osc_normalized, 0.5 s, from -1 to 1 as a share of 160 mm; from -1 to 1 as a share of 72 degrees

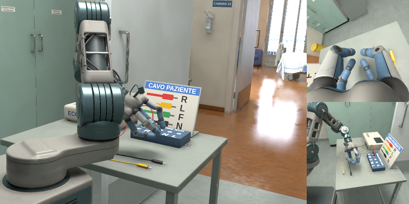R 537 -12 902, 33 -68 -66, -46 49 -74, 27, tips 0 -23 158, 23 0 157, 0 23 157, -23 0 157. Camera -436 -691 1270, 79 57 -22, 59 -81 5

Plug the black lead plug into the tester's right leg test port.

[-0.198, -0.200, -0.195, -0.135, 0.289, 0.062, 0.65, 0.000, 0.000, 0.000, 0.000, 0.000, 0.000, 0.000, 0.000, 0.000, 0.000, 0.000, 0.000]
